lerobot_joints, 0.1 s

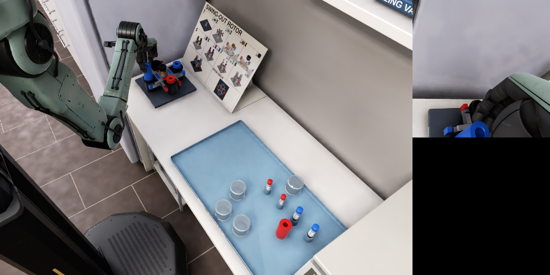R joints -42 12 106 2 -80 -4, 477 401 154, 1 0 -100, 69 73 1, 29, tips 20 31 149, 31 79 150, 8 79 150, -14 51 68. Torso joints 684. Base. Camera 91 -565 949, 36 51 -79, 81 -59 -2
{"j1.pos": -42.5, "j2.pos": 11.8, "j3.pos": 106.0, "j4.pos": 2.4, "j5.pos": -80.4, "j6.pos": -3.8, "grip.pos": 25, "thumb_x.pos": 19.7, "thumb_y.pos": 31.0, "thumb_z.pos": 148.6, "index_x.pos": 30.9, "index_y.pos": 78.9, "index_z.pos": 149.9, "middle_x.pos": 8.3, "middle_y.pos": 79.3, "middle_z.pos": 149.9, "ring_x.pos": -13.6, "ring_y.pos": 50.8, "ring_z.pos": 67.9, "t1.pos": 683.6, "forward.pos": 0.0, "left.pos": 0.0, "turn_left.pos": 0.0}

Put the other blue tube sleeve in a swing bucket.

{"j1.pos": -42.5, "j2.pos": 10.7, "j3.pos": 103.3, "j4.pos": 2.4, "j5.pos": -76.5, "j6.pos": -3.9, "grip.pos": 12, "thumb_x.pos": 20.5, "thumb_y.pos": 43.3, "thumb_z.pos": 145.8, "index_x.pos": 29.8, "index_y.pos": 72.5, "index_z.pos": 148.5, "middle_x.pos": 8.1, "middle_y.pos": 73.3, "middle_z.pos": 147.9, "ring_x.pos": -13.5, "ring_y.pos": 50.8, "ring_z.pos": 67.8, "t1.pos": 683.7, "forward.pos": -0.1, "left.pos": 0.0, "turn_left.pos": 0.0}
